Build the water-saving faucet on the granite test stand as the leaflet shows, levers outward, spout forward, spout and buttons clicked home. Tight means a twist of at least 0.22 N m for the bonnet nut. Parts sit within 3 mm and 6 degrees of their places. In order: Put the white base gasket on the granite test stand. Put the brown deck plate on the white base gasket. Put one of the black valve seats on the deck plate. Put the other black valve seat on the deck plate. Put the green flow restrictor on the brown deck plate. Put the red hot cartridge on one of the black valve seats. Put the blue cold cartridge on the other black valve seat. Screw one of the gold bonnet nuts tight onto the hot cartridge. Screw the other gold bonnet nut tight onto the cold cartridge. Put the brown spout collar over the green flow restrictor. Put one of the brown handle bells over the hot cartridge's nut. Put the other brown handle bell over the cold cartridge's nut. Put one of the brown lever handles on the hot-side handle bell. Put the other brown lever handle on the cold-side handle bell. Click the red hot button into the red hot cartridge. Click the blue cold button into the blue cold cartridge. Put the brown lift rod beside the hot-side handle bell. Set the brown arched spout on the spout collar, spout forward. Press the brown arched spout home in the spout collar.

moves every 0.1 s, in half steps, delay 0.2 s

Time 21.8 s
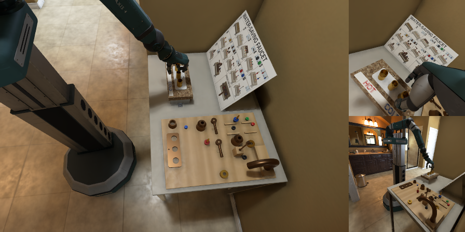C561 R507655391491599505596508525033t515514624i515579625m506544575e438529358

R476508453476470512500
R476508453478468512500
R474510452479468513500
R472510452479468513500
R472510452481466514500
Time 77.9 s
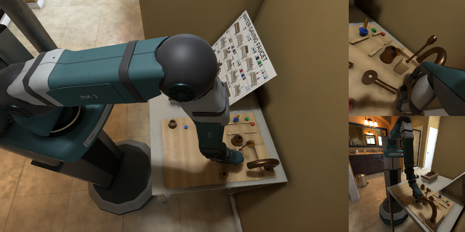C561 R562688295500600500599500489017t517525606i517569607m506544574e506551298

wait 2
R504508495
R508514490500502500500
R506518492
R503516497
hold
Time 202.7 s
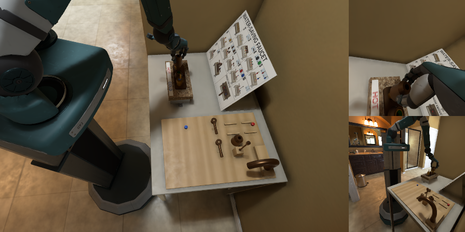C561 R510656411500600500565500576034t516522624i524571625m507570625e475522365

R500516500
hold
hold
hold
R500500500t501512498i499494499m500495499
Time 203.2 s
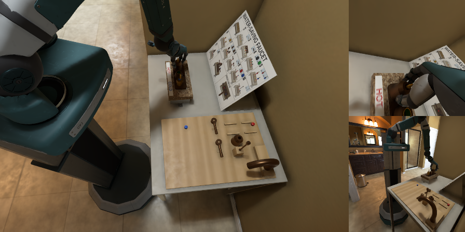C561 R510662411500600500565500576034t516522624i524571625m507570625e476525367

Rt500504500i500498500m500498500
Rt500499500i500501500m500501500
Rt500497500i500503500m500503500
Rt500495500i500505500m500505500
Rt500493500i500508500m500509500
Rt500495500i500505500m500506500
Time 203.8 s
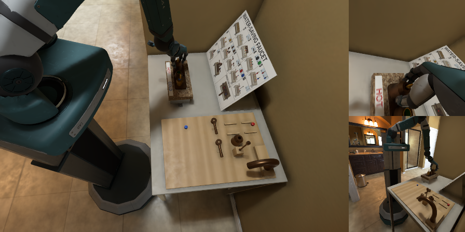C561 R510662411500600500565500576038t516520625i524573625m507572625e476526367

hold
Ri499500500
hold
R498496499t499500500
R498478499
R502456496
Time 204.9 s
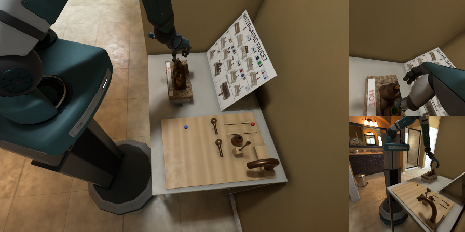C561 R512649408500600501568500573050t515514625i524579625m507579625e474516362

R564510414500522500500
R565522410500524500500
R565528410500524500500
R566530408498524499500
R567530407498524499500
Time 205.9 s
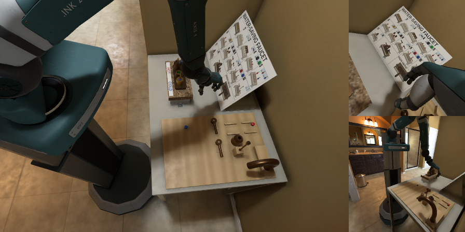C561 R544658365499600501592500539050t515514625i524579625m507579625e494521340

R564528408500522500500
R564528409499520497500
R564528408499520497500
R563528407500520500500
R561528411500520500500
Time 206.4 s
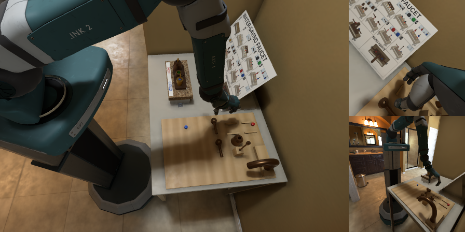C561 R561666342500600500598500521050t515514625i524579625m507579625e503529326

R555526419501516498500
R549522429499514497500
R536516446498510499500
R524510462500506500500
R512504481
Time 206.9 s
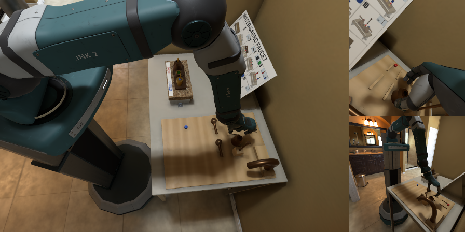C561 R575672322500600501600500506050t515514625i524579625m507579625e508540314

hold
hold
hold
R501500498500500500500
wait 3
R498520499
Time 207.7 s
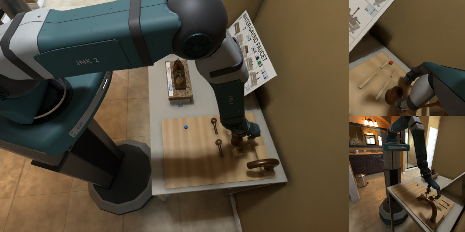C561 R577673319500600500600500504050t515514625i524579625m507579625e509542312

R496540498
R496546498
R500536500
R500520500
hold
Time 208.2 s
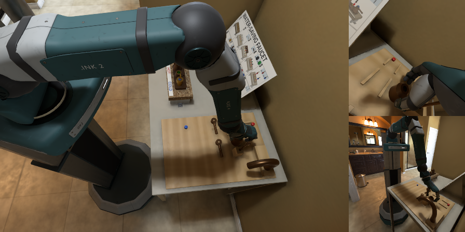C561 R577681319500600500600500504050t515514625i524579625m507579625e510548312

hold
hold
Rt500505500i500495500m500495500
hold
Rt500505500i500495500m500495500
Rt500505500i500495500m500495500
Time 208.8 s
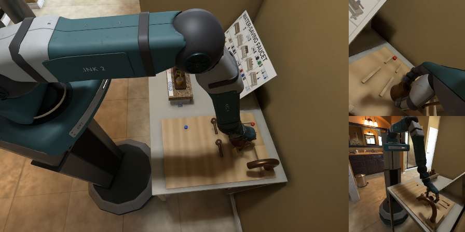C561 R577682319500600500600500504044t515517625i524576625m507576625e510550312

Rt500505500i500495500m500495500
Rt500505500i500495500m500495500
Rt500502500i500499500m500499500
Rt501508498i500497499m500497499
Rt501514497i499494499m499495498
Rt501517496i499492498m499492497
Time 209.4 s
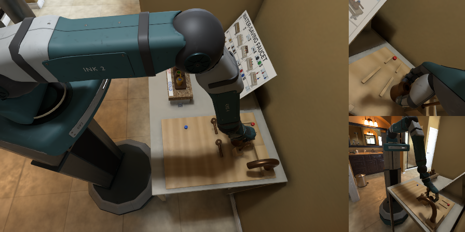C561 R577682319500600500600500504036t515520625i524571626m507571626e510550312

R497490503
R489470511500498500500t501517496i499490498m500492497
R474454526500494500500
R458448543500490500500m500492498
R444450557500488500500
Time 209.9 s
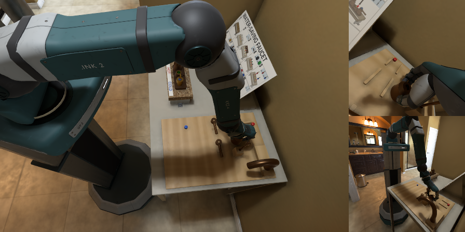C561 R575678320500600500600500505033t515522624i524571625m506570625e510547312

R437452567500486500500
R434454570500484500500
R433454574500484500500
R430454575501482503500
R429456577501482503500
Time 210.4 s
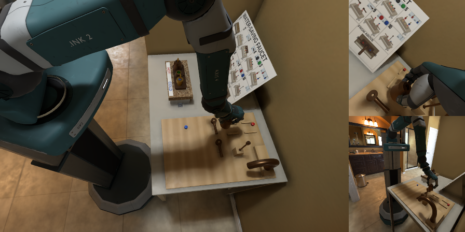C561 R560666335501600500598499517033t515522624i524571626m506570625e505532320

R429456577499480502500
R429454577500480500500
R428454579500478500500
R428456579501478503500
R428456579501478503500
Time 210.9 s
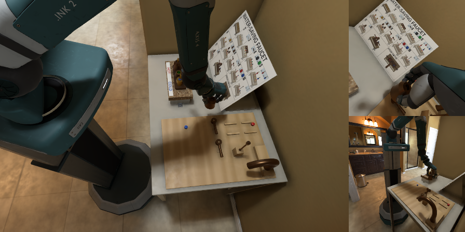C561 R542654354501600500594499534033t515522624i524571626m506570625e495518331

R428454579502478501500
R428456580500476500500
R426460580500474500500
R429472577499476502500
R434486570501478503500
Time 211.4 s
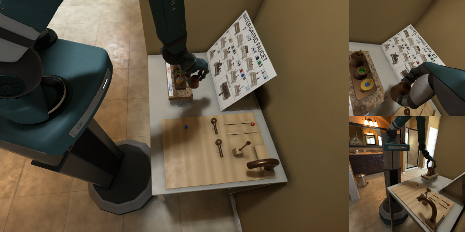C561 R524643373501600500585499553033t515522624i524571626m506570625e482506341

R449504555501484503500
R471518533502490501500
R487520516
R495512507
hold
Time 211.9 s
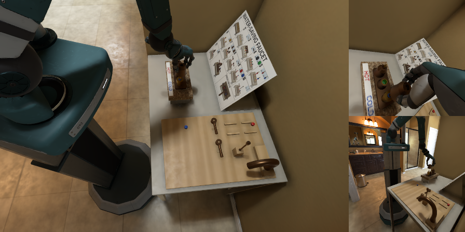C561 R512642386500600500577500564033t515522624i524571626m506570625e475504349

R497500501
hold
hold
hold
hold
R500518500
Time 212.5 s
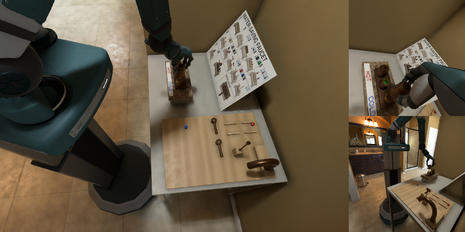C561 R512643386500600500576500564033t515522624i524571626m506570625e475505350

R502536501
R502548501
R500550500
R499552497
R501550498
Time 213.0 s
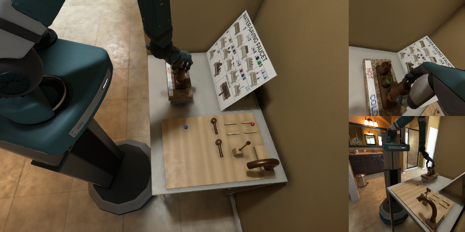C561 R512651387500600500576500564033t515522624i524571626m506570625e478511353

R500542500
R500532500
R498518499
hold
hold
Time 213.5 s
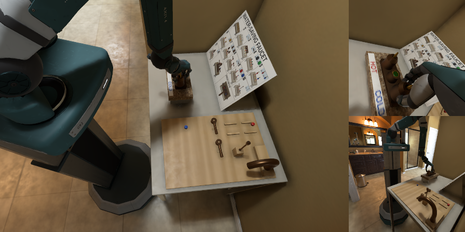C561 R512662386500600500577500564033t515522624i524571626m506570625e483521357

R500500500t502512497i499493498m500494498
Rt501504499i500497499m500498499
Rt500499500i500501500m500501500
Rt500497500i500504500m500504500
Rt500496500i500505500m500505500
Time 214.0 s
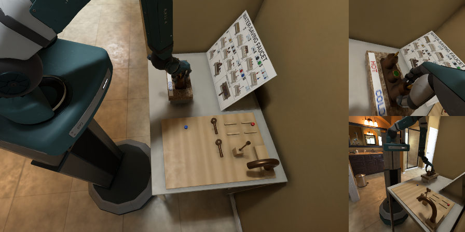C561 R512662386500600500577500564035t515521624i524571625m506570625e483522357

Rt500494500i500507500m500507500
Rt500497500i500504500m500505500
hold
R501496498
R501478498t501500500
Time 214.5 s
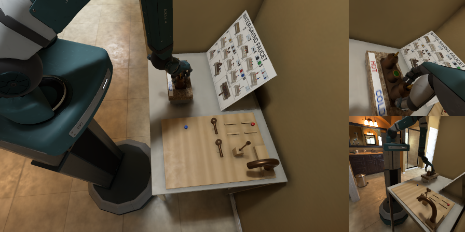C561 R512662386500600500576500564048t514515624i524578625m506578625e483522357

R504462495
R523474475500508500500
R546500452500516500500
R563524437500520500500
R567534433500522500500
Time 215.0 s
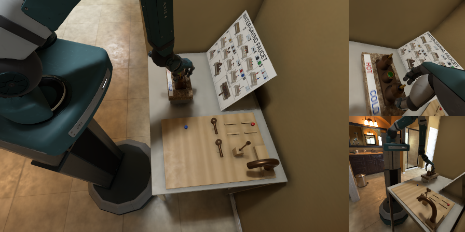C561 R515657383500600500579500561048t515515624i524578625m506578625e483517354

R568542431500522500500
R569544427500522500500
R572546426500522500500
R572546426500522500500
R570546425500522500500
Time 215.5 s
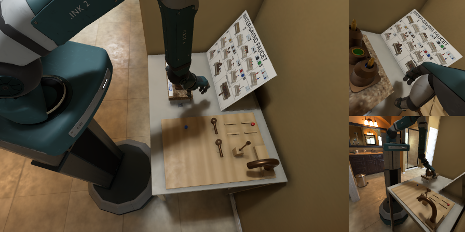C561 R532667367499600500589500545048t515515624i524578625m506578625e494526345

R567546426501520498500
R563540433499518497500
R554534442498514499500
R539524458500510500500
R527518472501506498500
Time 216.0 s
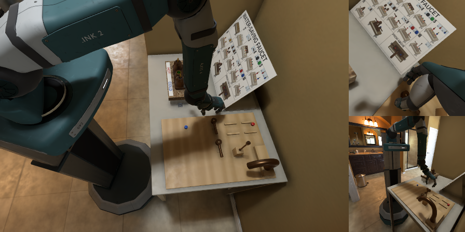C561 R549678350500600501596500528048t515515624i524578625m506578625e504539333

R513508484501504498500
R506502492
hold
hold
hold
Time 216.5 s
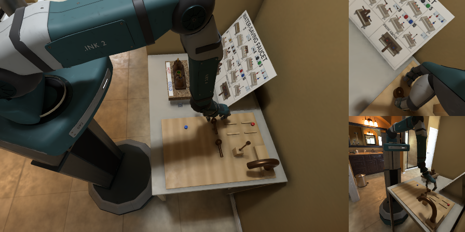C561 R554681344500600501597500524048t515515624i524578625m506578625e506543328

hold
R498514499t500505500i500495500m500495500
R496528498
R498532499t500505500i500495500m500495500
R501524498i500498500m500498500
R500514500t501513498i499493499m500493498
R498504499t500504499i500497499m500497499
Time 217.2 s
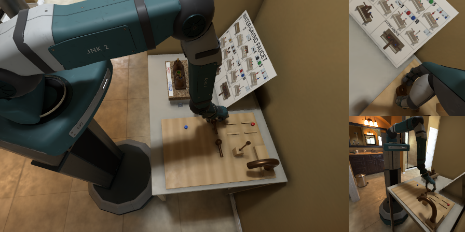C561 R554686344500600501597500524038t515520624i524573625m506573625e507548328

Rt501513497i499493498m500493498
Rt499495501i500503501m500503501
Rt499496501i500499501m500497501
Rt499494501i501499501
Ri500496500
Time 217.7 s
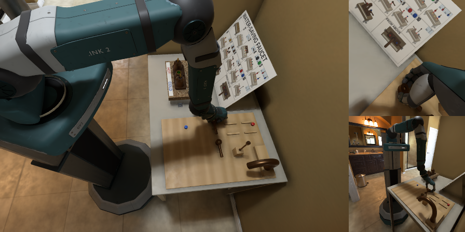C561 R553688344500600501597500524027t516527623i523569625m506569624e507549328

Ri500495500m500496500
Ri500496500m500496500
Ri500495500m500496500
Ri500501500m500495500
Rt500501500i500499500m501500500
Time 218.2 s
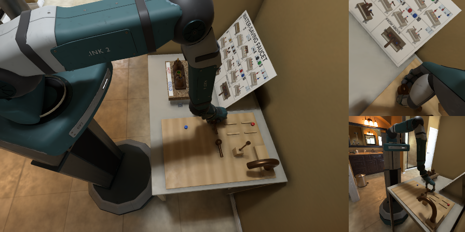C561 R553687344500600501597500524026t515523624i524564625m506564625e507549328

Rt501507499i499497499m500498499
Rt501513498i499493498m500495497
Rt501515497i499492498m499493497
Rt501511497
R500496500t501512497i499491498m499492498
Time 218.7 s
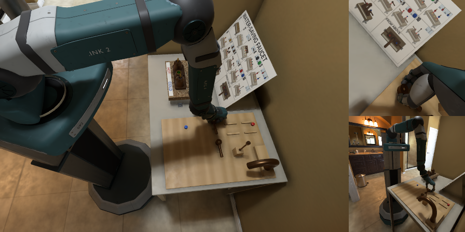C561 R553688344500600501597500524020t515527623i524563625m507562625e507549328

R500476500t501512497
R497452501
R490430513500496500500t501513497i498491497m500493497
R482422527500492500500
R470426546500488500500
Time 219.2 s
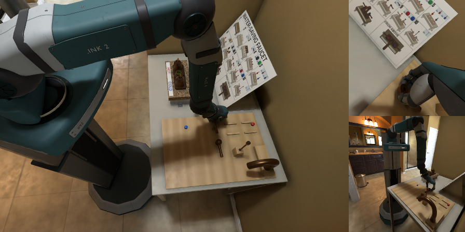C561 R553683344500600501597500524018t515528624i524562626m506560625e507545328

R461434562499484502500
R451444575499482502500
R447452582500480500500
R442458588500476500500
R439464594499476502500
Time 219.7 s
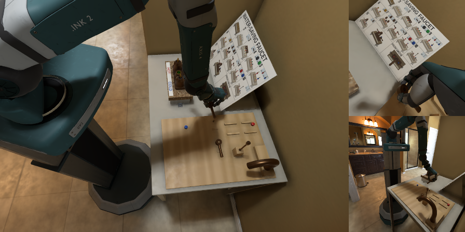C561 R545665357500600500594500535018t515527624i524561625m506560625e499527335

R439468596499476502500
R438468598500476500500
R438466598500474500500
R436468597500476500500
R438468598502476501500
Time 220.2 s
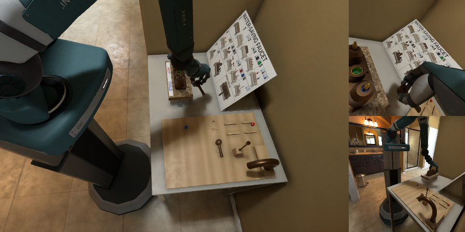C561 R530656379500600500584500554018t515527624i524561625m506560625e488518348

R438470598502476501500
R441476590500478500500
R448484578500480500500
R462496556500486500500
R474504537502492501500
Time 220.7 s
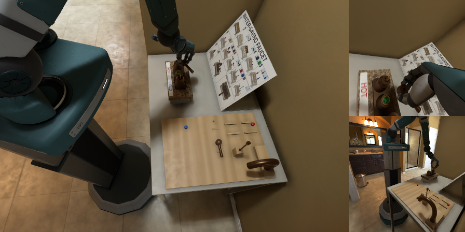C561 R515648403500600500571500571018t515527624i524561625m506560625e476513358

R486506518
hold
hold
hold
hold
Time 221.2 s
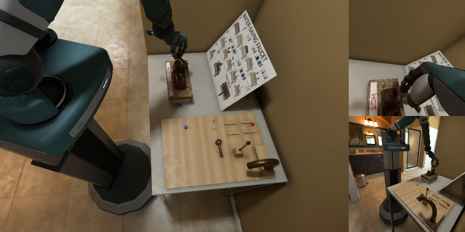C561 R509648412500600501565500576018t515527624i524561625m506560625e472514362

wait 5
R501500498t501514496m500495498
hold
hold
hold
R503508499
R504518500
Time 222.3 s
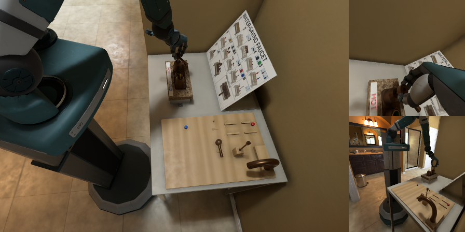C561 R509649412500600501566500576018t515527624i524561625m506560625e472514362

R504528500
R503530499500500500500
R499522497
hold
hold
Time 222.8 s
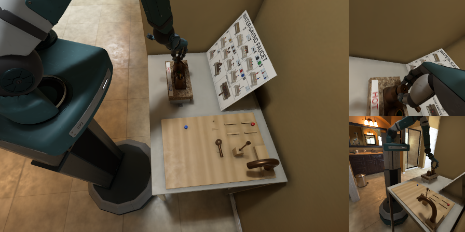C561 R510654411500600500566500575018t515528624i524561625m506560625e474518364

hold
Rt501507499i499496499m500497499
Rt500499500i500499500m500499500
Rt500498500i500502500m500502500
Rt500496500i500504500m500504500
R500500500t500492500i500510499m500512499
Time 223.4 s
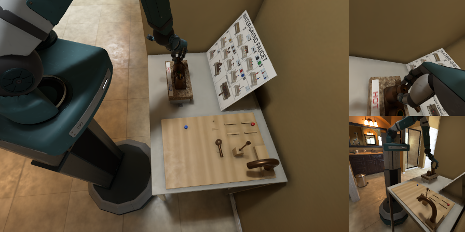C561 R510655411500600501566500575020t515526624i524562626m506561626e474519364

Rt500494500i500510499m500512499
Rt500498500i500506500m500508500
Rm500502500
R510500491500502500500
R526504478500508500500
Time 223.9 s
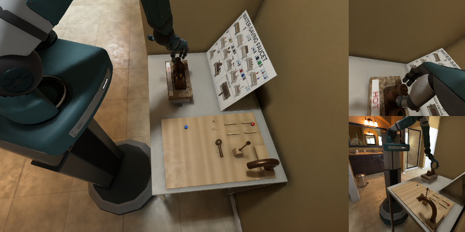C561 R510655412500600500566500575038t515520624i524573625m506573625e474519364

R545506471500512500500
R558506474500512500500
R560506492500510500500
R553504518
R542502539500500500500
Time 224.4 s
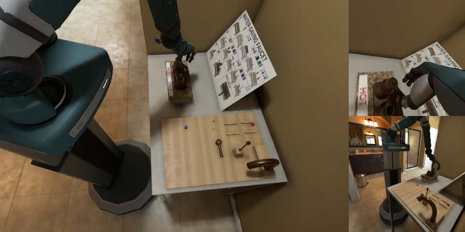C561 R521656407500600501572500570037t515521624i524573625m506573625e480522361

R527498555500494500500
R507500561500492500500
R489498563501490498500
R474500558501488498500
R460500550500488500500
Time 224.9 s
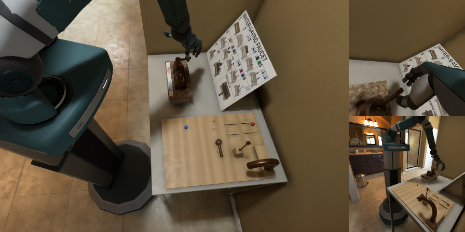C561 R526656419499600500569501572037t515521624i524573625m506573625e480526364

R455498540500490500500
R457498525500492500500
R469500513500494500500
hold
hold
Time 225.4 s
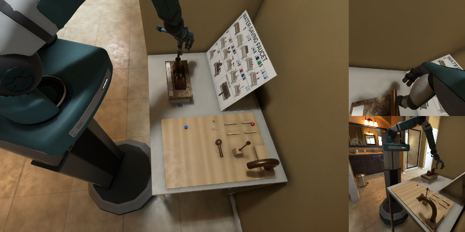C561 R517656429500600500562500578037t515521624i524573625m506573625e475528369

hold
hold
hold
R500476500
R502454494
R511450468500506500500
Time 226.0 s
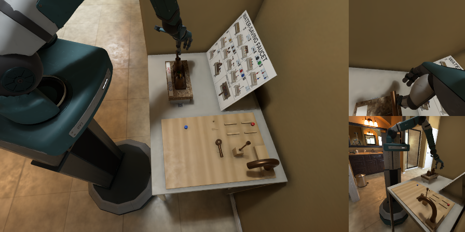C561 R516656429500600500562500579037t515521624i524573625m506573625e474527370

R519466439500512500500
R528488416500514500500
R535508406500516500500
R536522402500518500500
R538530399500520500500
